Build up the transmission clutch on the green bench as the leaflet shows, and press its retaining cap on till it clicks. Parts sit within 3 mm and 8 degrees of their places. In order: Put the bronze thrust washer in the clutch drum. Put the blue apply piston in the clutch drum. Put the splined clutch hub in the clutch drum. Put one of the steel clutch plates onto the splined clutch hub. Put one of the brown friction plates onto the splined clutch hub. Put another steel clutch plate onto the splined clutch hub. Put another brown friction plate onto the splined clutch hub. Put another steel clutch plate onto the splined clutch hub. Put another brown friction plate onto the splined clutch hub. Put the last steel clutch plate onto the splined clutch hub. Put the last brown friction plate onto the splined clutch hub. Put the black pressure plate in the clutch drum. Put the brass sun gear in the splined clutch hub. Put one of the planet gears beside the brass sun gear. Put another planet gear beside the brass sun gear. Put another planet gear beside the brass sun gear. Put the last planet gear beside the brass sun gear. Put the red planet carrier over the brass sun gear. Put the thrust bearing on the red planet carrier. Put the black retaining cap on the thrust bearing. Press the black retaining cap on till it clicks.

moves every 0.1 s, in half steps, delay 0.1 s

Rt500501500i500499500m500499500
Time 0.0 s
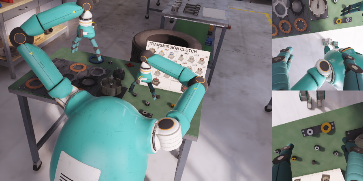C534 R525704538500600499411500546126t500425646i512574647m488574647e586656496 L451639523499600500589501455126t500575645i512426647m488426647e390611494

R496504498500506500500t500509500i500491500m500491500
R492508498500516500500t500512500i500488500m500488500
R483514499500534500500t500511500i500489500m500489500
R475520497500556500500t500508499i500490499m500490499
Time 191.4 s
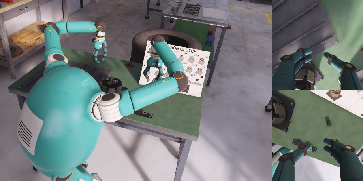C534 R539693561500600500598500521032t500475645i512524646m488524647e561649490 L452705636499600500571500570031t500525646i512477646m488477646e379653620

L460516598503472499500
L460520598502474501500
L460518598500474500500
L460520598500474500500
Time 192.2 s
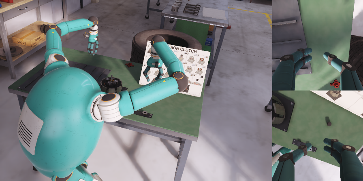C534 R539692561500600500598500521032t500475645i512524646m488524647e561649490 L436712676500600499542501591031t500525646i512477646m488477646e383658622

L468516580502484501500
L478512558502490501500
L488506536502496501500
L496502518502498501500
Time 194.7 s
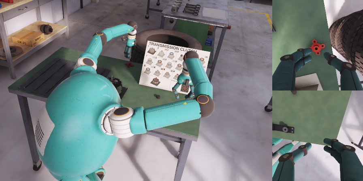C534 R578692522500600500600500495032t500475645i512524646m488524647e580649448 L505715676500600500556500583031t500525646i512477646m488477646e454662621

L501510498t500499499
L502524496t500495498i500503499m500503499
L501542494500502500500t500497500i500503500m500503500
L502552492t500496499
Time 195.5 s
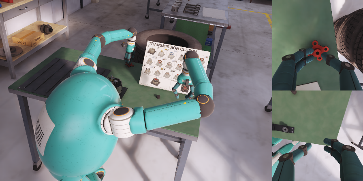C534 R578692522500600500600500495032t500475645i512524646m488524647e580649448 L505728675500600500557500582019t500518644i512481646m488482646e452667622

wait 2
L500500500
hold
Lt500497500i500504500m500503500
Lt500496500i500505500m500504500
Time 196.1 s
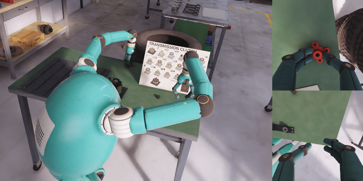C534 R578692522500600500600500495032t500475645i512524646m488524647e580649448 L505730675500600500557500582025t500521645i512480646m488480646e452668622

Lt500496500
Lt500501500i500505500m500504500
Lt500501500i500505500m500504500
Li500505500
Li500499500m500504500
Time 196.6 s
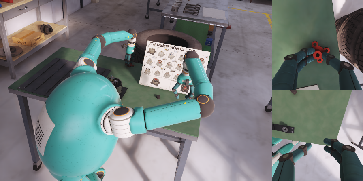C534 R578692522500600500600500495032t500475645i512524646m488524647e580649448 L505730675500600500557500582017t500520645i512486647m488486646e452668622

Lm500504501
hold
Lt500497499i500503499m500501499
Lt500493498i500507498m500504498
Lt500490497i500509497m500506497
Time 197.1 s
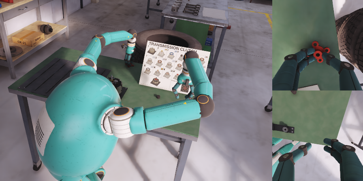C534 R578692522500600500600500495032t500475645i512524646m488524647e580649448 L505730675500600500557500582015t500519645i512486646m488487647e452668622

Lt500493498i500506498m500505498
Li500506498
L500496500m500505498
L500484500t500493498i500507498
L499466497m500506498
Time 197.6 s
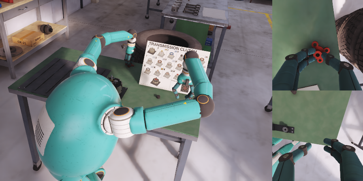C534 R578692522500600500600500495032t500475645i512524646m488524647e580649448 L505729675500600500557500582014t500518645i512487646m488488646e452667622

L498444479
L497430459500502500500t500492497
L492434435t500490496i500508497m500506497
L491444414m500507497
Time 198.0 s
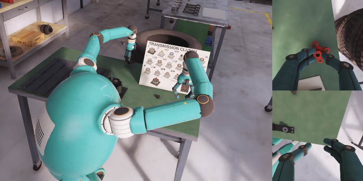C534 R578692522500600500600500495032t500475645i512524646m488524647e580649448 L505717669500600501557500582014t500518645i512487646m488488646e444660622

L489452405
L488454400
L488454400
L490454401
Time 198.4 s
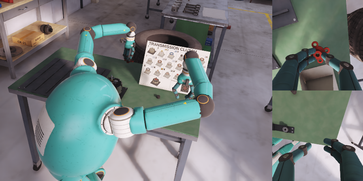C534 R578692522500600500600500495032t500475645i512524646m488524647e580649448 L502707649500600501557499582013t500518645i512487646m488488646e432653619

L489454403
L489454403496500500500
L491456408
L491462419
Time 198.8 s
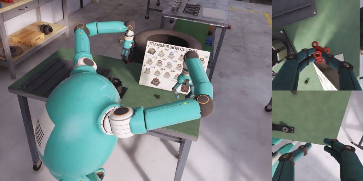C534 R578692522500600500600500495032t500475645i512524646m488524647e580649448 L500697628500600501557500582013t500518645i512487646m488488646e426649617

L494472440
L497482463
L499492482
hold
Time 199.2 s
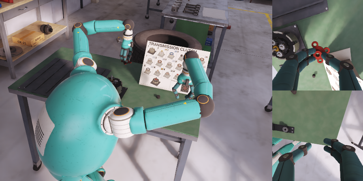C534 R578692522500600500600500495032t500475645i512524646m488524647e580649448 L498692617500600500557500582013t500518645i512487646m488488646e425648616

hold
hold
B496498500
Li500509497m500506498 B486494500
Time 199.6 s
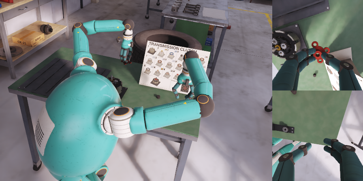C534 R578692522500600500600500495032t500475645i512524646m488524647e580649448 L498692616500600499557500582013t500518645i512487646m488488646e425648616

B473487499
B460480499
B452476499
B449475499
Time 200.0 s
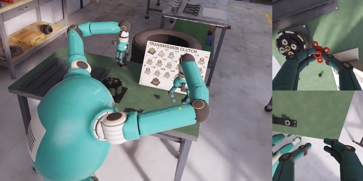C534 R568692507500600500600500495032t500475645i512524646m488524647e570649434 L489692602500600499557501582013t500518645i512487647m488488646e415648602

B453477498
B461481499
B473487499
B487494500
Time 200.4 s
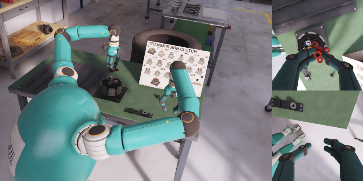C534 R557692492500600501600500494032t500475645i512524646m488524647e561649420 L478692587500600500558500582013t500518645i512487647m488488646e406648589

hold
hold
hold
hold
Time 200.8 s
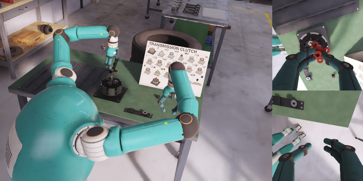C534 R557693491500600500600500494032t500475645i512524646m488524647e559649417 L478692586500600499558501582013t500518645i512487647m488488646e404648586

hold
hold
hold
hold
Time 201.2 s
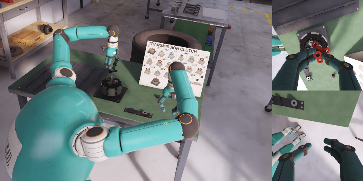C534 R557692491500600500600500494032t500475645i512524646m488524647e559649417 L478692586500600500558500582013t500518645i512487647m488488646e404648586

hold
L500498485
L499498473
L501506474i500510496
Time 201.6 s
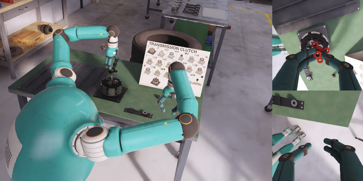C534 R556692491500600500600500494032t500475645i512524646m488524647e559649417 L478692583500600500558500582013t500518645i512487647m488488646e404648586

L499514482
L500514491
L499506497500500500500
hold
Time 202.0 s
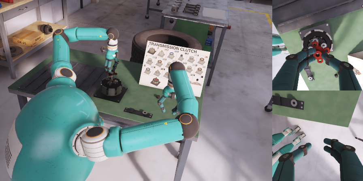C534 R556692491500600500600500494032t500475645i512524646m488524647e559649417 L478694581500600500558500582013t500518645i512487646m488488646e404648586

hold
L502506496501502503500m500505499
L502516495
L502522496503502503500
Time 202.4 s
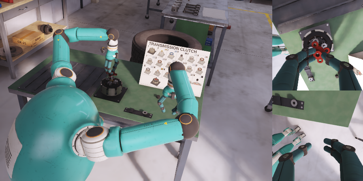C534 R557692491500600500600500494032t500475645i512524646m488524647e559649417 L478696580499600500558500581013t500518645i512487646m488488647e405649586

L501522498
L500530500499500502500
L500536500
L500532500
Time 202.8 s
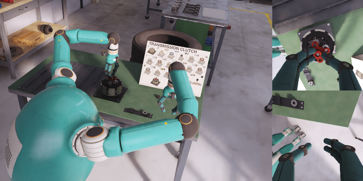C534 R556692491500600500600500494032t500475645i512524646m488524647e559649417 L478702580497600501559501581013t500518645i512487646m488488647e405650587

L500522500
hold
hold
hold
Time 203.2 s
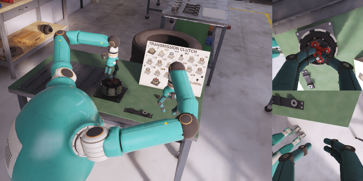C534 R557692491500600500600500494032t500475645i512524646m488524647e559649417 L478705580497600501559501581014t500518645i512487647m488488647e405650587

hold
L500500500t500495498i500505498m500503499
Lt500501500i500501500m500501500
Lt500502500i500498500m500498500
Lt500502500i500497500m500497500
Lt500503500i500496500m500495500
hold
Li500497500m500497500
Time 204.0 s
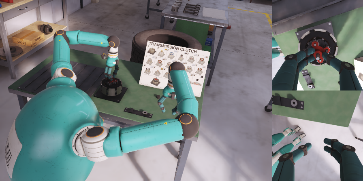C534 R557692491500600500600500494032t500475645i512524646m488524647e559649417 L478705580497600501559501581019t500521645i512485647m488485647e405650587

Lt500499500i500496500m500496500
Lt500499500
hold
hold
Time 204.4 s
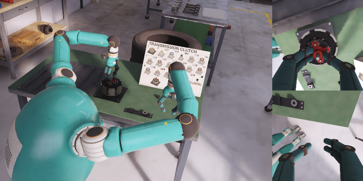C534 R556692491500600500600500494032t500475645i512524646m488524647e559649417 L478705580497600501559501581024t500521645i512480647m488480647e405650587

R499500482 L500486500
R500500462 L501468498
R500500438 L512452488500506500500
R501500426 L524448476500514500500
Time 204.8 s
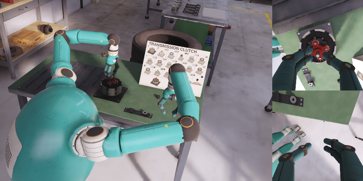C534 R556692484500600500600500494032t500475645i512524646m488524647e559649409 L479699579498600501560501580025t500521645i512480647m488480647e406650587

R502500437 L542472462500522500500
R501500459 L556504451500530500500
R500500480 L567524440500540500500e586524513
L574530435500548500500e595524508
